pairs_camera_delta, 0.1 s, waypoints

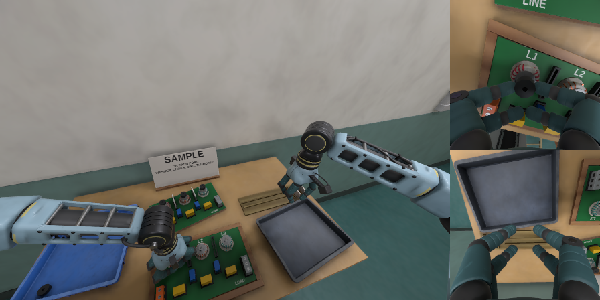R 231 147 505, 0 81 58, -96 16 -23, 24, tips 19 -20 131, 19 20 131, -19 20 131, -19 -21 131. L -150 348 461, 0 81 58, 81 -34 48, 19, tips 19 17 109, 19 -18 109, -19 -9 104, -19 9 104. Base. Camera 590, 0 -81 -58

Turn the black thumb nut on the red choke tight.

R: position x=+0 y=+0 z=+0 rotation rx=+0.0 ry=+0.1 rz=-0.1 thumb thumb_x=+0 thumb_y=+0 thumb_z=+0 index index_x=+0 index_y=+0 index_z=+0 middle middle_x=+0 middle_y=-1 middle_z=+0 ring ring_x=+0 ring_y=+0 ring_z=+0 | L: position x=-16 y=+2 z=-2 rotation rx=-0.1 ry=+39.8 rz=+28.5 grip=-14 thumb thumb_x=+0 thumb_y=-7 thumb_z=-3 index index_x=+0 index_y=+10 index_z=-5 middle middle_x=+0 middle_y=+0 middle_z=+0 ring ring_x=+0 ring_y=+0 ring_z=+0 | base forward=+0 left=+0 turn_left=+0.0
